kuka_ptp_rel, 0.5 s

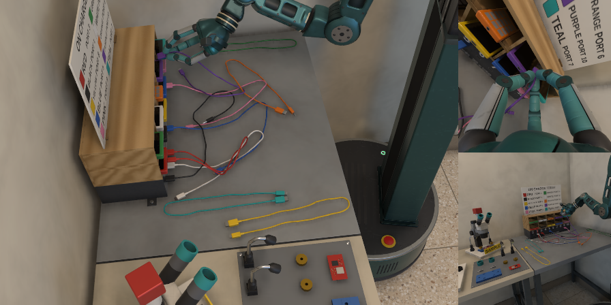R joints 3 7 107 45 -81 28, 593 90 193, 91 22 -36, 37 -80 46, 1, tips 0 -8 153, 9 5 155, -6 4 153. Torso joints 695. Base. Camera 245 1081 1058, 13 -61 -78, -99 -14 -6

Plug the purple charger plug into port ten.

PTP_REL {A1 5.35, A2 -3.57, A3 1.57, A4 1.32, A5 0.20, A6 -4.70}
GRIP(0.0)
